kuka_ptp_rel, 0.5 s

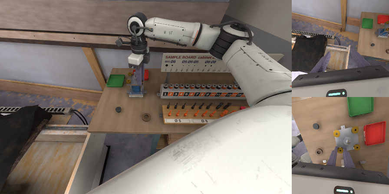R joints 93 36 -87 85 -88 95 6, 524 -194 132, 0 0 -100, 68 -73 0, 23. L joints 105 71 -65 118 -86 98 38, 450 310 325, 49 -9 -87, -17 -99 1, 85. Torso joints 345. Base. Head -26 50. Camera 139 -34 489, 57 -29 -77, -45 -90 0

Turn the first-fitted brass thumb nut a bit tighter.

R: PTP_REL {A1 -0.15, A2 0.00, A3 0.02, A4 0.01, A5 -0.22, A6 -0.06, A7 29.38}
R: GRIP(0.0)
